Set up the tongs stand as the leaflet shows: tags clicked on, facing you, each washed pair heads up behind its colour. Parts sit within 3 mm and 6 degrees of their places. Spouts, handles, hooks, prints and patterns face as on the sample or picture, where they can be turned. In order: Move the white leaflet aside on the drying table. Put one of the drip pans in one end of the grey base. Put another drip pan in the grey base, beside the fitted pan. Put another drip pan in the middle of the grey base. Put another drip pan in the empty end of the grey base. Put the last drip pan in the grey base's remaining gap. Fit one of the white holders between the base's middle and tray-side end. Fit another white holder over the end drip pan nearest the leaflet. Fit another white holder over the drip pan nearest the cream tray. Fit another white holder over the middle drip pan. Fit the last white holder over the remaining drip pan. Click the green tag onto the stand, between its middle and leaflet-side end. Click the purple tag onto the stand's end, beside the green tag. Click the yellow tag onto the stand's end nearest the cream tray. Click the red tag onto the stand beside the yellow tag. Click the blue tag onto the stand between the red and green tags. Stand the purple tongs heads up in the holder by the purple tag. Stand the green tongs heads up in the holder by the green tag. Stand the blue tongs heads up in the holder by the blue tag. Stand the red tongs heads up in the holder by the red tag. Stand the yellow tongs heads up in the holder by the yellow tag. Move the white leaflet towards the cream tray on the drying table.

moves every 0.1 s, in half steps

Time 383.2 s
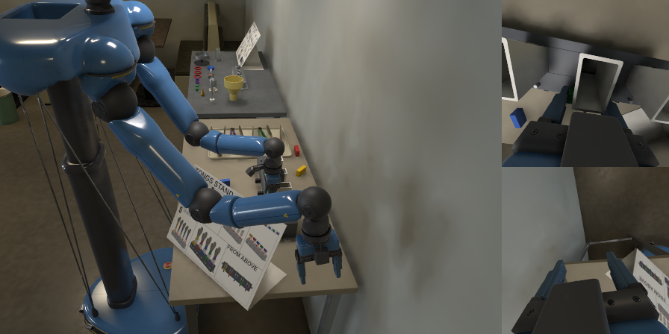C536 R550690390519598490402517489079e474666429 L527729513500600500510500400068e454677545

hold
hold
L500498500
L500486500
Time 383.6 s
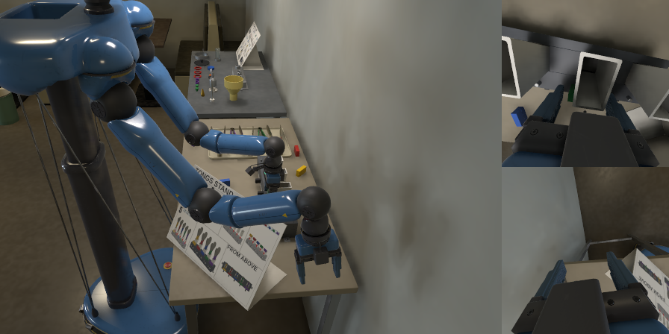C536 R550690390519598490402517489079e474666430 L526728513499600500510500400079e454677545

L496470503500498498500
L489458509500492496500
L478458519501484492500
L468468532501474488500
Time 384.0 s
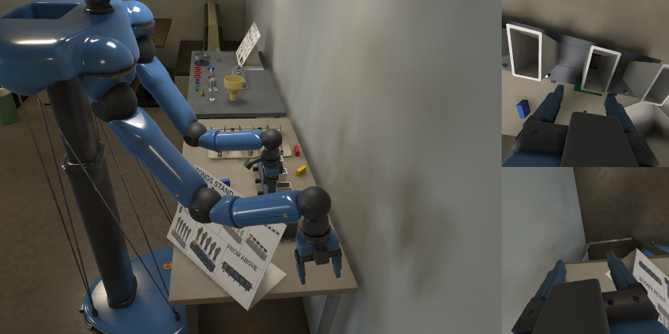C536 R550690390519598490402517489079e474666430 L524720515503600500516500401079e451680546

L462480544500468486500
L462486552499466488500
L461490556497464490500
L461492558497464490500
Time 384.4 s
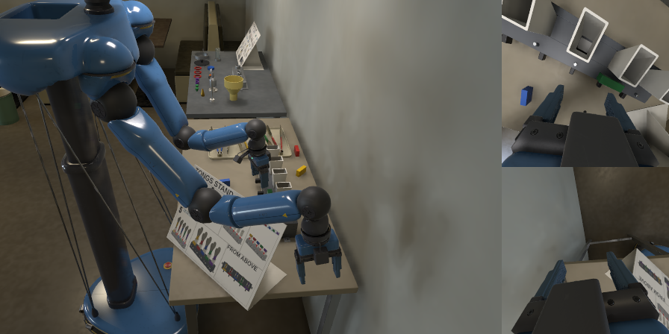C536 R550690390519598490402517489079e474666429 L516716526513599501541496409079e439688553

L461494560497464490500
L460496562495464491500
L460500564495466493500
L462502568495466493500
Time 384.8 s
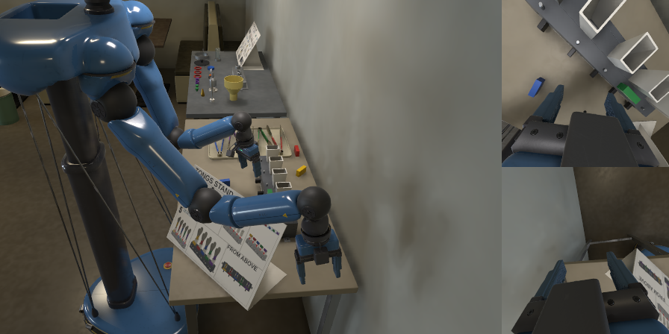C536 R550690390519598490402517489079e474666429 L507716539519598502564489424079e427693560

L461502570493464495500
L459504570493464495500
L459506572493464495500
L459508574492464497500
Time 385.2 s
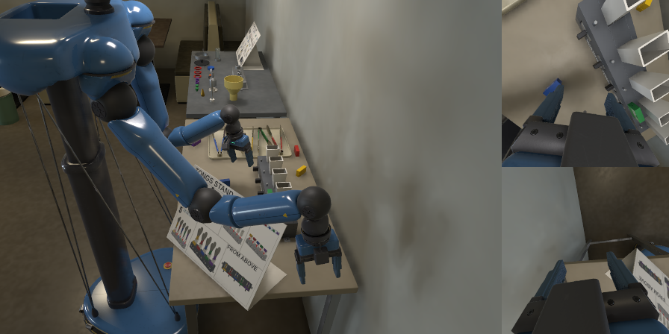C536 R550690390519598490402517489079e474666430 L498716555523597502581482445079e414696566

L459510574492464499500
L459510574492464499500
L459510574492464499500
L457512575492464501500
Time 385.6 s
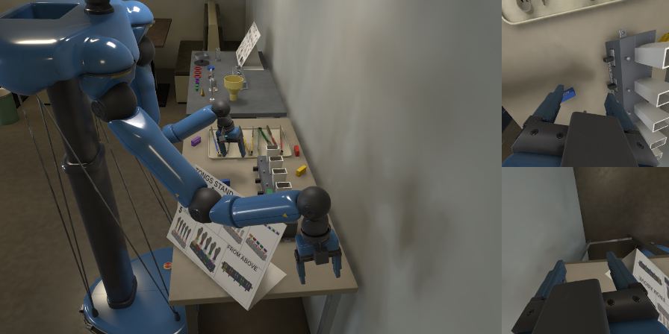C536 R550690390519598490402517489079e474666430 L489719572524597501593478471079e403697568

L457512575494466501500
L457514575494466503500
L455514575492464503500
L455514575492464503500
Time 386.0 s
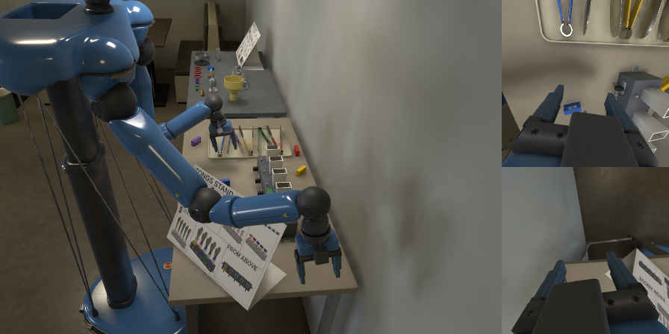C536 R550690390519598490402517489079e474666430 L479722588522598501598478499079e396697566

L455516575493464505500
L453518573493464505500
L451516573495464505500
L451516573495464507500
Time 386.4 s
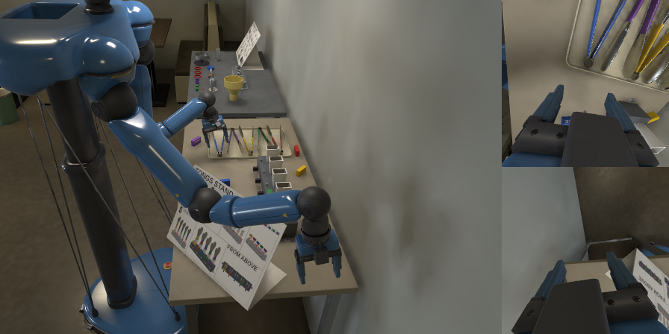C536 R550690390519598490402517489079e474666430 L468725605518598501595482527079e396696563

L451518573495464509500
L451518573495464509500
L451518571495466507500
L449518568497466508500
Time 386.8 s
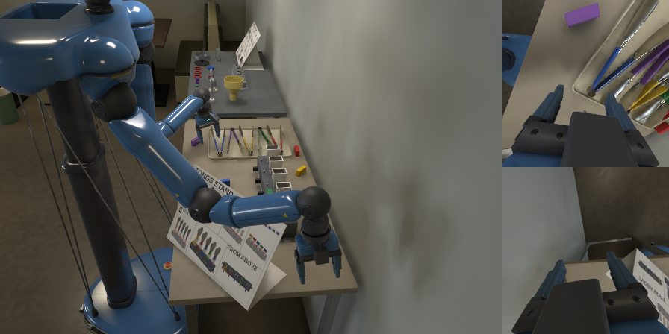C536 R550690390519598490402517489079e474666430 L457729621513599500584489553079e400697564

L447518568497464510500
L445518568497464512500
L446518564499466512500
L451518557501470510500
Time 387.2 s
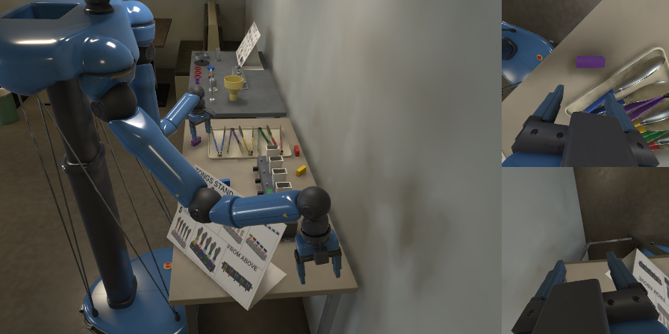C536 R550690390519598490402517489079e474666430 L445733635505600499567497574079e403697569

L458518545501474510500
L470520533499482508500
L482518518500490504500
L493514507
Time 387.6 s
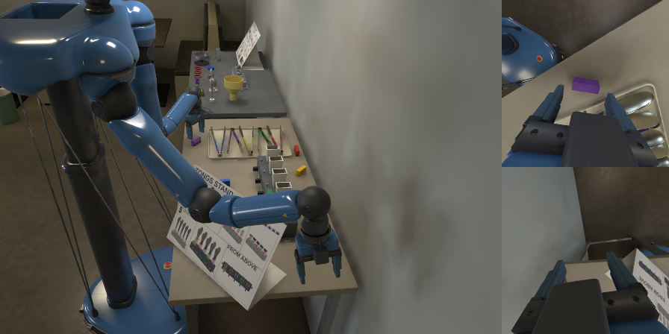C536 R550690390519598490402517489079e474666430 L438738643500600499556501583079e405697573

L500508502
L500504498
hold
hold
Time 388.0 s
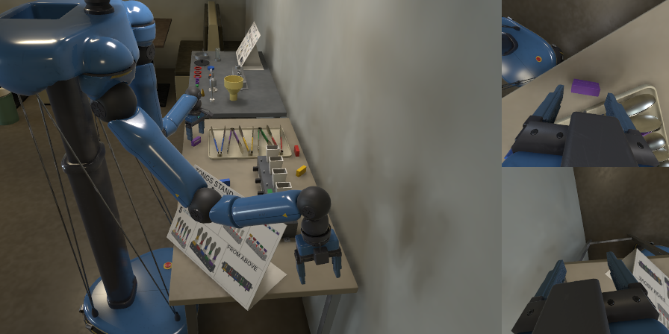C536 R550690390519598490402517489079e474666430 L438739643500600500556500583079e405697572

hold
L500506500
L500512498
L500524498
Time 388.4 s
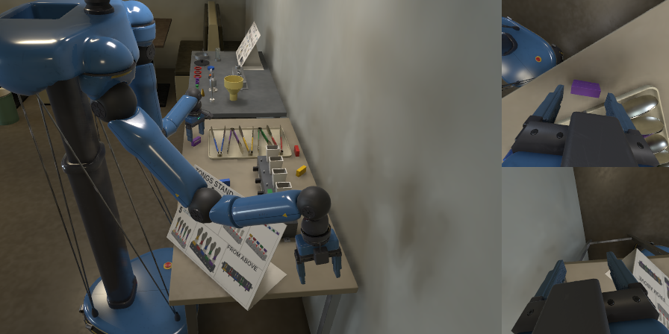C536 R550690390519598490402517489079e474666430 L438741643500600500556500583079e405697572

L502532500
L500530500
L500524498
L500516500
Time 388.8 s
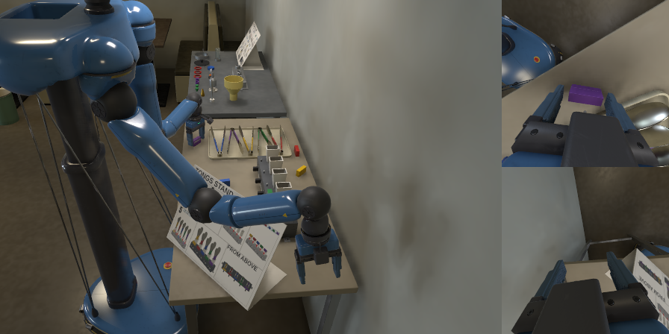C536 R550690390519598490402517489079e474666430 L439748642500600499556501583079e404697571

L500508500
L500504500
hold
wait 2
L498498500500500500460
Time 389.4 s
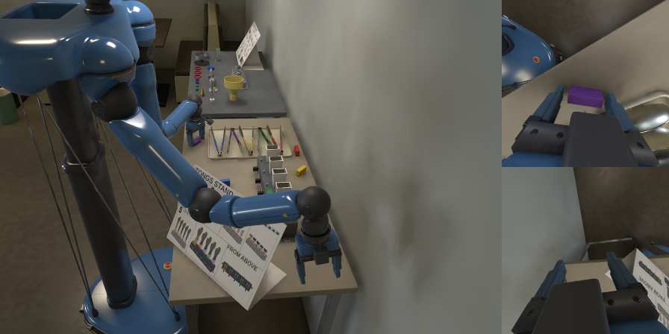C536 R550690390519598490402517489079e474666430 L439748642500600500556500583079e404697571

L498500500500500500460
L500500500500500500460
L500500500500500500460
L500498500500500500460
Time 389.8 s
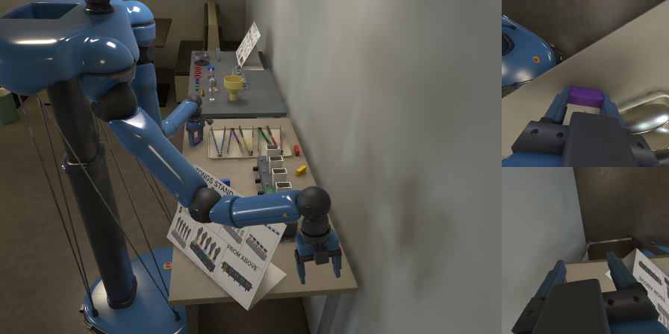C536 R550690390519598490402517489079e474666430 L438748642500600500556500583057e404697571

L500498500500500500490
L500494500500500500490
L500484500500500500490
L509472493500504498500
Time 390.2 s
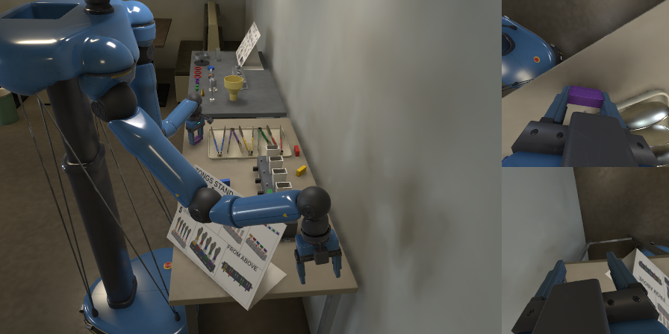C536 R550690390519598490402517489079e474666430 L439746642500600500556500583057e404697571

L528462481501512494500
L547460463501520490500
L557462446501528488500
L558466436501534488500
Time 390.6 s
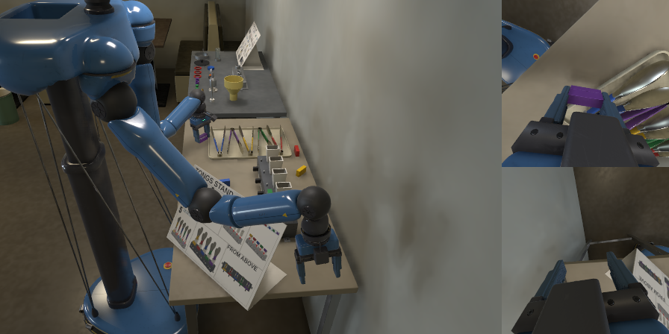C536 R550690390519598490402517489079e474666430 L449737633507600501570494572057e403697568

L557470430501534488500
L553472428501534488500
L547474425503536488500
L544476421503536488500
